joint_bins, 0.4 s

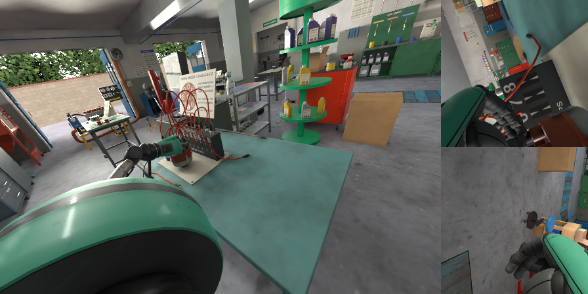R joints 153 76 -98 119 84 -98 -19, 448 -365 1144, 22 -68 -70, 77 56 -31, 24, tips 15 28 124, 23 66 125, 7 66 125, -10 40 66, -21 39 60. L joints -47 30 82 108 -77 38 67, 261 731 943, 47 81 -36, -87 49 -1, 0, tips 17 -41 122, 23 -50 123, 6 -56 124, -10 -43 56, -22 -42 51. Torso joints 169. Base. Head 59 22. Camera 148 79 1238, 38 79 -47, 84 -52 -19

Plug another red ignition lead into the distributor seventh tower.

128 128 128 128 128 128 128 63 128 128 128 128 128 128 128 128 128 128 128 128 128 128 128 128 128 128 128 128 128 128 50 126 148 134 130 113 131 129 115 132 128 130 135 129 129 132 128 128 128 128 128 128
